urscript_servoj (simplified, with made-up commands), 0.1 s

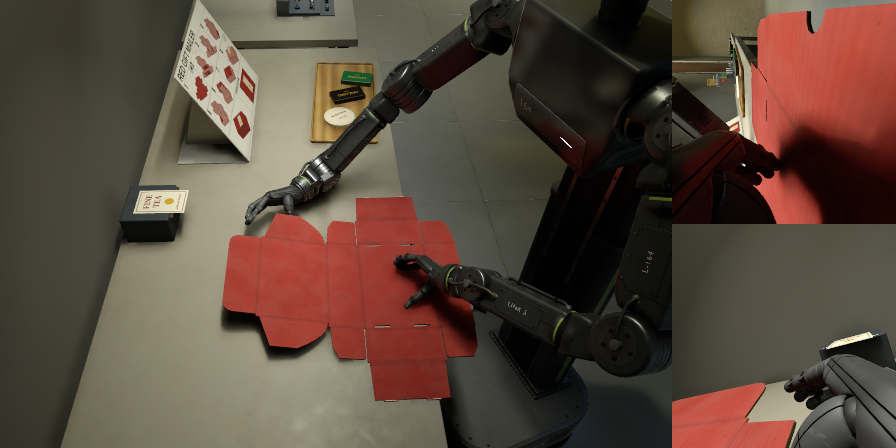R joints 25 36 -56 44 32 42 80, 572 -282 42, 52 78 -36, 84 -39 36, 81, tips 12 -10 103, 18 89 104, 3 90 105, -11 90 102, -24 88 86. L joints 28 35 -89 100 -5 -14 -18, 348 -31 10, 67 -28 -69, 34 94 -5, 81, tips 9 13 102, 15 -89 104, 3 -89 106, -11 -90 102, -24 -88 86. Torso joints 821. Base. Camera 785 618 991, -27 -64 -72, -93 38 1
right: servoj([0.4290, 0.6298, -0.9813, 0.7665, 0.5556, 0.7379, 1.4046])
right: rq_move(0)
right: set_thumb([0.012, -0.010, 0.103])
right: set_index([0.018, 0.089, 0.104])
right: set_middle([0.003, 0.090, 0.105])
right: set_ring([-0.011, 0.090, 0.102])
right: set_little([-0.024, 0.088, 0.086])
left: servoj([0.4852, 0.6046, -1.5461, 1.7491, -0.0855, -0.2373, -0.3143])
left: rq_move(0)
left: set_thumb([0.009, 0.013, 0.102])
left: set_index([0.015, -0.089, 0.104])
left: set_middle([0.003, -0.089, 0.106])
left: set_ring([-0.011, -0.090, 0.102])
left: set_little([-0.024, -0.088, 0.086])
set_torso([0.821])
set_base([0.000, 0.000, 0.0000])

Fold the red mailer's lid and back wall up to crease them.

right: servoj([0.3747, 0.6220, -0.8970, 0.9095, 0.6181, 0.7060, 1.3340])
right: set_thumb([0.014, -0.011, 0.103])
right: set_middle([0.003, 0.089, 0.105])
left: servoj([0.4860, 0.6019, -1.5503, 1.7396, -0.0842, -0.2322, -0.3147])
left: set_thumb([0.014, 0.010, 0.103])
left: set_index([0.018, -0.089, 0.104])
set_base([0.000, 0.000, 0.0003])
